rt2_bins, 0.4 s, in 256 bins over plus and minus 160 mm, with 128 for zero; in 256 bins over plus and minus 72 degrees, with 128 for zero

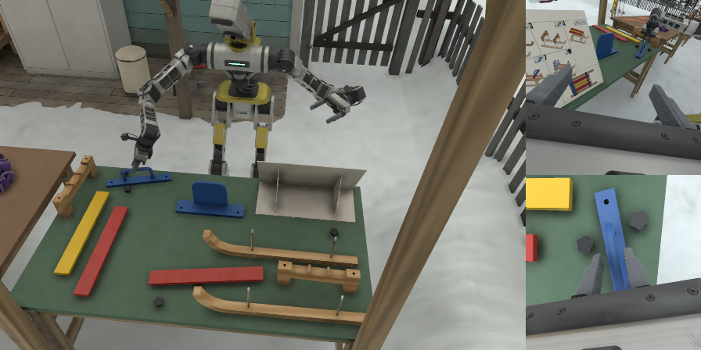R 582 -387 91, 14 -46 -88, -96 -28 0, 30. L 316 404 264, 59 -78 -19, -80 -60 -3, 110. Base. Camera 1825 290 1318, -72 -6 -69, -11 99 2

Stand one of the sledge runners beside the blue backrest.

0 128 127 193 128 128 128 185 128 128 128 128 128 128 0 128 128 128
